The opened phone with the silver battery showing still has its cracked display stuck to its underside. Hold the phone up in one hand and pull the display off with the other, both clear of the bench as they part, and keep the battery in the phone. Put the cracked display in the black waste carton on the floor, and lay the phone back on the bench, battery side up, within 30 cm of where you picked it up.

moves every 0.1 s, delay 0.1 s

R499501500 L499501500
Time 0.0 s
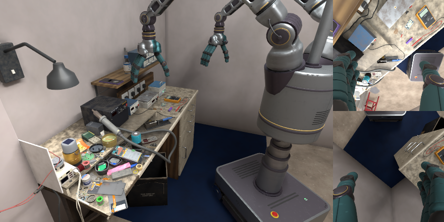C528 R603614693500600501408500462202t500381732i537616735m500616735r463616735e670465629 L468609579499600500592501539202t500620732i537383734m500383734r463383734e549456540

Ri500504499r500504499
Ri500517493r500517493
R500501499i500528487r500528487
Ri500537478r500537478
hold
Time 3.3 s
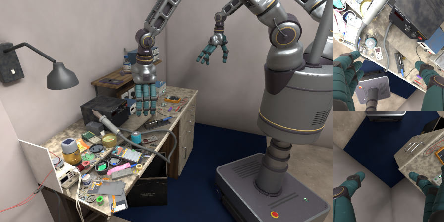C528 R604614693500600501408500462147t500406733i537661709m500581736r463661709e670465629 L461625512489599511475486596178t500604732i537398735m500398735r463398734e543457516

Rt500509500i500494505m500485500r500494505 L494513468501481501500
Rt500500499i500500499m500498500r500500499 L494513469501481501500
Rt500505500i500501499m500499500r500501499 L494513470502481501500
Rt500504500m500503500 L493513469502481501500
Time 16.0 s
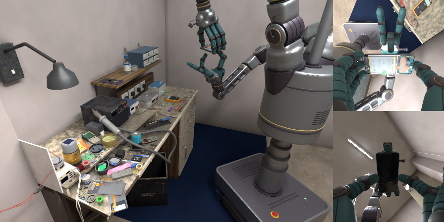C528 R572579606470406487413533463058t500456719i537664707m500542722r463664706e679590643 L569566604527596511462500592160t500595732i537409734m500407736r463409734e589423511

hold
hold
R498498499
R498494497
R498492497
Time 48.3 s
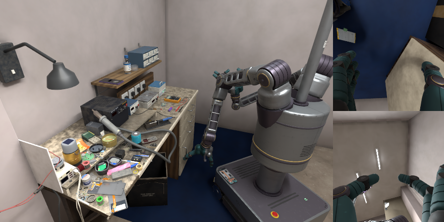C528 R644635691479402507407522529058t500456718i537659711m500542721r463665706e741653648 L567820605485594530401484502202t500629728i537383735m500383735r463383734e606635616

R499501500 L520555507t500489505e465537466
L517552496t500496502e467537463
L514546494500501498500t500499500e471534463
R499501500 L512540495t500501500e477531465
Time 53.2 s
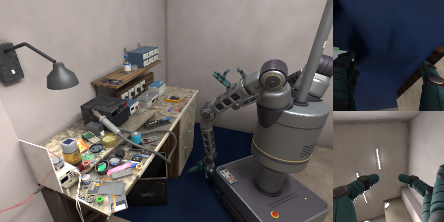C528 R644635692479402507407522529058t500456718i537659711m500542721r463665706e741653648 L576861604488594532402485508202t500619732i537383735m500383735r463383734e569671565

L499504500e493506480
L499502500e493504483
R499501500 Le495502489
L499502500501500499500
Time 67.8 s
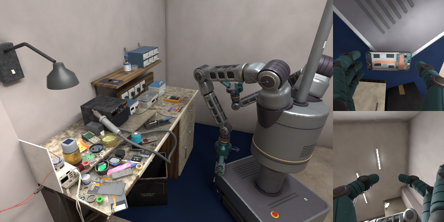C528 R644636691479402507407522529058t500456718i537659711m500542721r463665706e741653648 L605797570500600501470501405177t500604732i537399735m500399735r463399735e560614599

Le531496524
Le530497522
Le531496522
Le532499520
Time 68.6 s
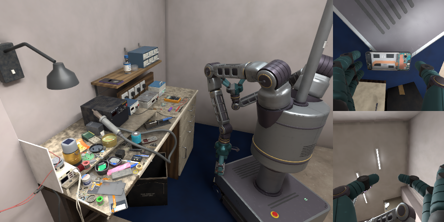C528 R644636691479402507407522529058t500456718i537659711m500542721r463665706e741653648 L605797570500600501470501405177t500604732i537399735m500399735r463399735e581612614

Le534501515
L499501500e535502514
Le535502513
Le535503512
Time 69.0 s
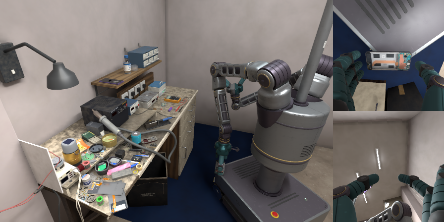C528 R644636691479402506407522529058t500456718i537659711m500542721r463665706e741653648 L605797570500600501470501405177t500604732i537399735m500399735r463399735e593612619

L499501500e536503511
Le537504510
Le538504509
Le539505508
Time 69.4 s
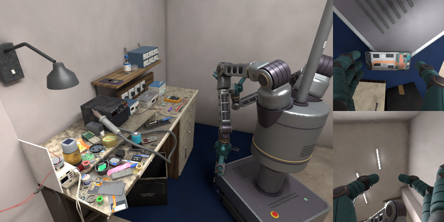C528 R644636692479402507407522529058t500456718i537659711m500542721r463665706e741653648 L605797570501600501470501405177t500604732i537399735m500399735r463399735e606614623

Le540506507
Le540507505
L499501500500500501500e540507504
Le541508502
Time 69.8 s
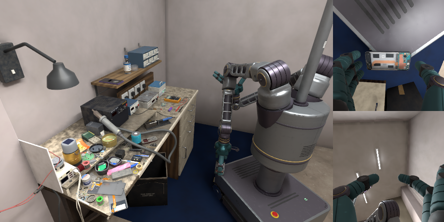C528 R644636691479402507407522529058t500456718i537659711m500542721r463665706e741653648 L606797570501600501470501405177t500604732i537399735m500399735r463399735e619616626

Le542509501
Le542510499
Le542510498
Le543511496
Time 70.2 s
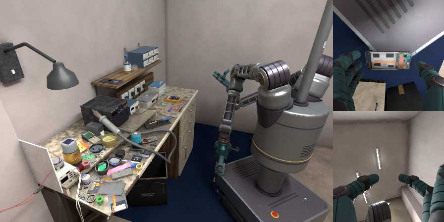C528 R644636691479402506407522529058t500456718i537659711m500542721r463665706e741653648 L605797570500600500470501405177t500604732i537399735m500399735r463399735e634620626

Le543514493
L500502500e543515491
L499506500e532515491
L499512501e515514493
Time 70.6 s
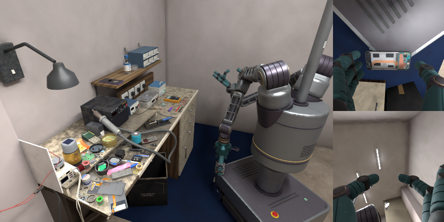C528 R644636691479402506407522529058t500456718i537659711m500542721r463665706e741653648 L605797570500600500470500405177t500604732i537399735m500399735r463399735e650625623

L498515502501500500500
L498513501
L499511501e504509496
L500509500e510509495
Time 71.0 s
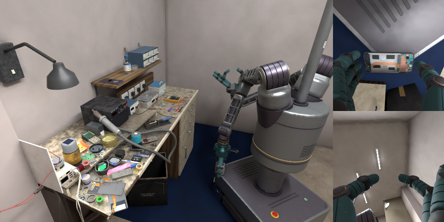C528 R644636691479402507407522529058t500456718i537659711m500542721r463665706e741653648 L605802570501600501470501405177t500604732i537399735m500399735r463399735e652630621

L500507500e510508495
hold
hold
Lm500501500
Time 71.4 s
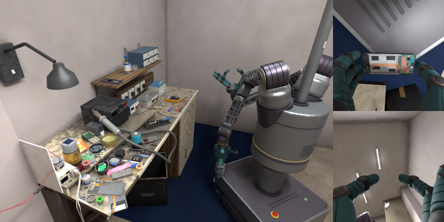C528 R644636691479402506407522529058t500456718i537659711m500542721r463665706e741653648 L605805570501600501470501405177t500604732i537399735m500399735r463399735e655633620

Lt500495500i500504500m500505500r500504500
hold
Li500504500m500505500r500504500
Lt500497500i500504500m500505500r500504500
Li500504500m500505500r500504500
Lt500498500i500504500m500505500r500504500
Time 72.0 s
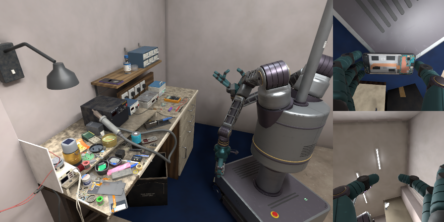C528 R644636691479402507407522529058t500456718i537659711m500542721r463665706e741653648 L605804570500600501470501405165t500599732i537404735m500406734r463404735e655633620

Lt500502500i500505500m500501500r500505500
Li500505500r500505500
Li500505500r500505500
Li500499500r500505500
Lt500493501i500502501m500504501r500502501
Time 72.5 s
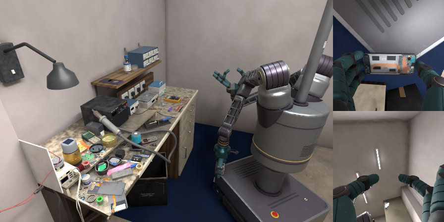C528 R644636691479402507407522529058t500456718i537659711m500542721r463665706e741653648 L605804570500600501470501405166t500601732i537409734m500407734r463410735e655633620

Lt500482502i500507501m500509501r500506501
Lt500471502i500514501m500514501r500511501
Lt500471502i500515501m500514501r500514501
Lt500471501i500516501m500516501r500516501
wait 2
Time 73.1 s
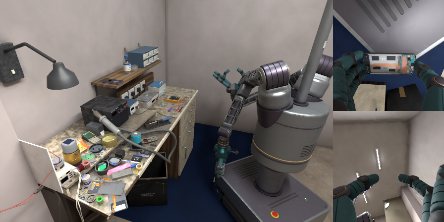C528 R644636691479402507407522529058t500456718i537659711m500542721r463665706e741653648 L605804570500600501470501405160t500597732i537410735m500409734r463411735e655633620

Lt500471502r500515501
hold
L500498500
L500492500e495490505
L497484500500499500500e483480510
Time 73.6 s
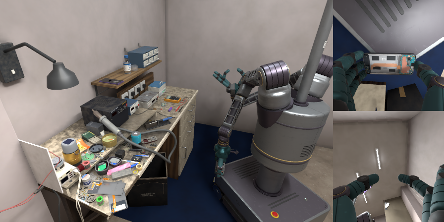C528 R644636691479402507407522529058t500456718i537659711m500542721r463665706e741653648 L605804570500600501470501405160t500597732i537410735m500409734r463411735e655633620

L493478502500497500500e470471514
L488471502500494499500e456462516
L484466503500491499500e454458515
L481463504499487499500e457455512
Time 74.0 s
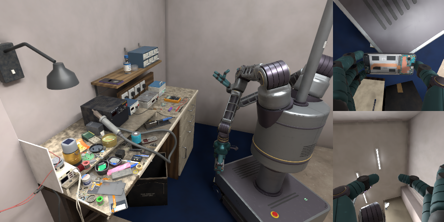C528 R644636691479402507407522529058t500456718i537659711m500542721r463665706e741653648 L603795571500600502474502404160t500597732i537410735m500409734r463411735e645622625

L482464503499483499500
L482466502499481499500
L482468500500480499500
L483469502500480499500
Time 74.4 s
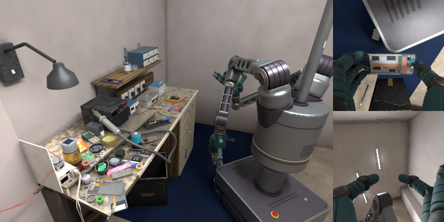C528 R644636691479402506407522529058t500456718i537659711m500542721r463665706e741653648 L596780572499600502495502400160t500597732i537410735m500409734r463411735e628605629

L483469501500479499500e460457497
L483470501499479499500
L483470501499480499500
L484470502500480499500
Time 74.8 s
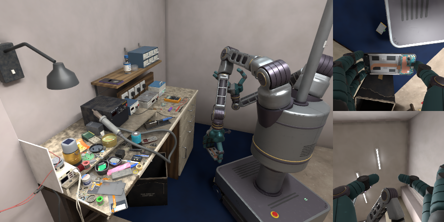C528 R644636692479402506407522529058t500456718i537659711m500542721r463665706e741653648 L588765572499600502529502404160t500597732i537410735m500409734r463411735e612588628

L484469501500480500500
L484470501500480500500e465455482
L484470502500481499500e466455479
L484471501500480499500e466454476
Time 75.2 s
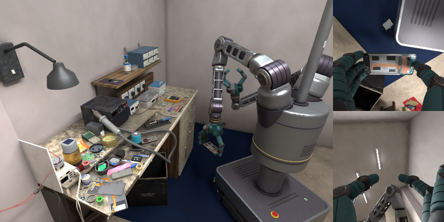C528 R644636691479402506407522529058t500456718i537659711m500542721r463665706e741653648 L582754573498600502552502415160t500597732i537410735m500409734r463412735e597569622

L484470501500480499500e467453473
L485470501499480499500e470454470
L485469502499481499500e472453467
L485469503499480499500e475454465
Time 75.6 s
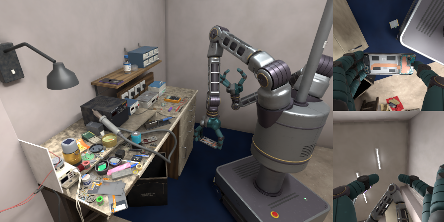C528 R644636692479402506407522529058t500456718i537659711m500542721r463665706e741653648 L575739573498600501577502436160t500597732i537410735m500409734r463412735e584551612

L487469503500480499500
L488469504499480499500
L489470504499481499500
L490469506499481499500
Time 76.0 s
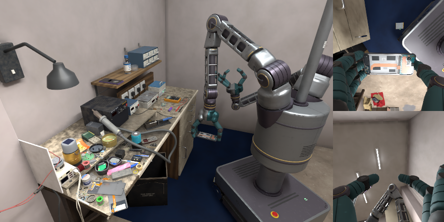C528 R644636692479402506407522529058t500456718i537659711m500542721r463665706e741653648 L571728574498600499591501458160t500597732i537410735m500409734r463412735e576532598

L490469505499481499500
L491469506499480498500
L492469506498480498500
L493469507498481498500
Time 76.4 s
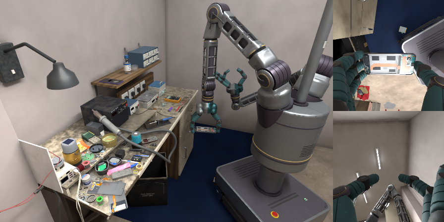C528 R644636692479402506407522529058t500456718i537659711m500542721r463665706e741653648 L567712576500600497599500490160t500597732i537410735m500409734r463412735e572517582

L495468508498481498500
L495469509498481498500
L494469509498481499500
L494469508497481499500
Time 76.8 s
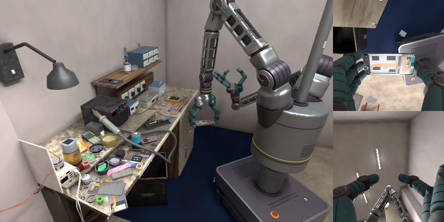C528 R644636691479402506407522529058t500456718i537659711m500542721r463665706e741653648 L565699580503600494598498518160t500597732i537410735m500409734r463412735e573504569

L495469508497480498500e509479477
R495502496500499499500 L494469508497480498500e509481477
R485505487500497498500 L493469508498481498500
R475509478500495498500 L494469508498481499500
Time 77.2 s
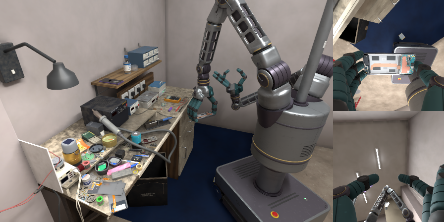C528 R643636690479403506407522528058t500456718i537659711m500542721r463665706e741653648 L563685582507599492589498546160t500597732i537410735m500409734r463412735e577495559

R465512469500492497500 L494469508497481499500
R460514465500491496500 L495470509497481498500
R458514463500490496500 L494470509497481498500
R459513463500491496500 L495470508497481498500
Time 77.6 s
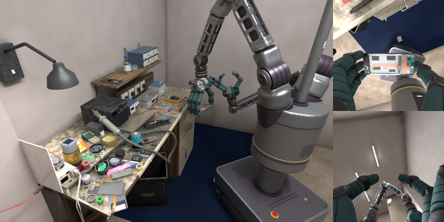C528 R631640680475403504405525519058t500456718i537659711m500542721r463665706e735655647 L562673585510599492574498567160t500597732i537410735m500409734r463412735e583489551

R459513463501491495500 L496470509498481498500
R459513462501490495500 L498470510498481498500
R460512461501490495500 L498471510498481498500
R461510459501490495500 L500472510498481498500
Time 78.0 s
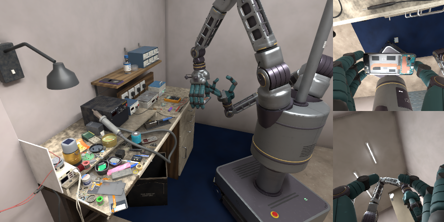C528 R614645664470405500405530506058t500456718i537659711m500542721r463665706e724658646 L561660588515599493552499585160t500597732i537410735m500409734r463412735e587484544

R464508458501490494500 L501472510498481497500
R465506456501489494500 L503472511499481497500
R467505455501489494500 L504473512499481497500
R468503454501489494500 L504473512499481497500
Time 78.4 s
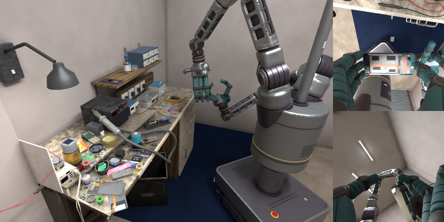C528 R597649644464407494407536491058t500456718i537659711m500542721r463665706e715659644 L562646593520598497522499598160t500597732i537410735m500409734r463412735e590480537

R470501453501489494500 L505473512500481496500
R470499452501489494500 L506473512500481496500
R471499451501489494500 L506474512500481497500
R472497453501489495500 L506473513500481497500
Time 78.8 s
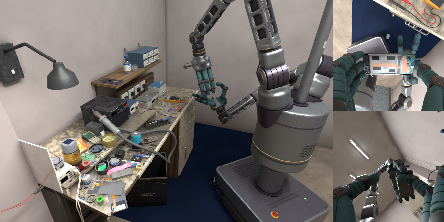C528 R585649625460409488412542477058t500456718i537659711m500542721r463665706e707658643 L565634598524597503493499600160t500597732i537410735m500409734r463412735e592478528

R474493458501490497500 L507474512500481496500
R477485467500493500500 L505476510500482496500
R481477478499496504500 L505482508500486497500
R486473489498498506500e477494496 L503488506500491498500
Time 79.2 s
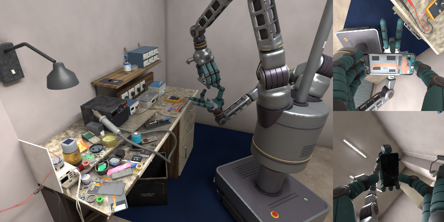C528 R576645610460410484416543467058t500456718i537659711m500542721r463665706e697657642 L568624602526596509469500595160t500597732i537410735m500409734r463412735e593476518

R489473495497499507500e477492497
R492480497497500505500e482492499
R495491498
hold
